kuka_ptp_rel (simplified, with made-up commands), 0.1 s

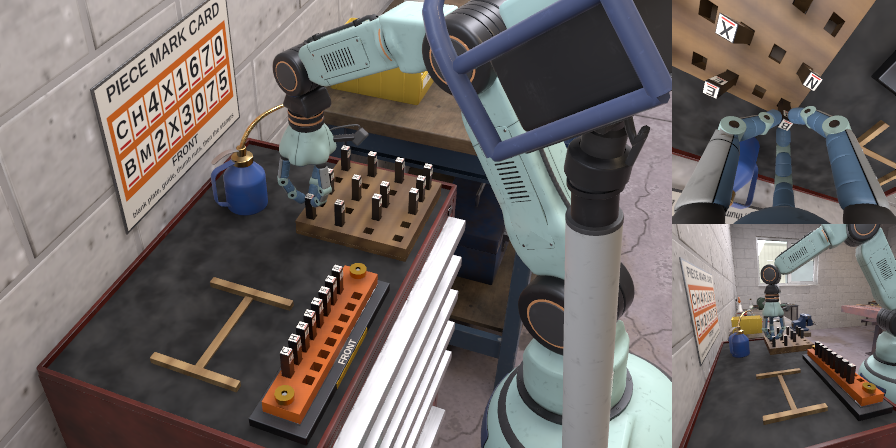R joints 20 17 96 3 59 -112, 453 -160 79, 0 0 -100, -1 100 0, 12, tips 0 -12 146, 13 7 146, -13 7 146. Torso joints 266. Base. Camera -55 838 933, 32 -70 -64, -92 -40 -2

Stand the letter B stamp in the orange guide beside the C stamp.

PTP_REL {A1 -0.05, A2 -0.17, A3 -0.05, A4 -0.02, A5 0.21, A6 0.07}
GRIP(0.0)
